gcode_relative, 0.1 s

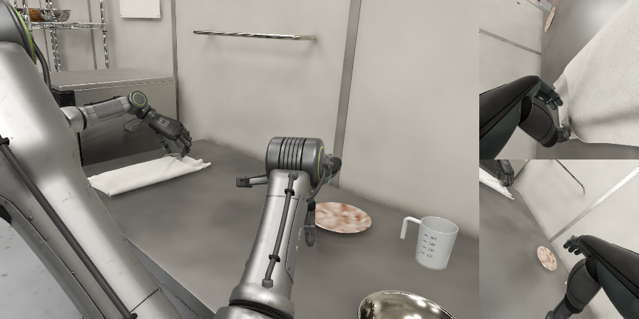R 598 -344 182, 42 0 -91, 77 54 36, 114, tips 18 -34 136, 25 145 134, 5 144 136, -15 145 131, -34 139 110. L 803 460 44, 44 20 -88, -39 92 1, 49, tips 17 -22 148, 25 -90 149, 5 -90 149, -15 -90 145, -33 -93 130. Camera 17 -733 530, 65 68 -34, 73 -68 2

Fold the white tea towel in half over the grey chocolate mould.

T2 G91 G1 X-0.1 Y0.1 Z0.3 A0.0 B0.0 C0.0 S59.0
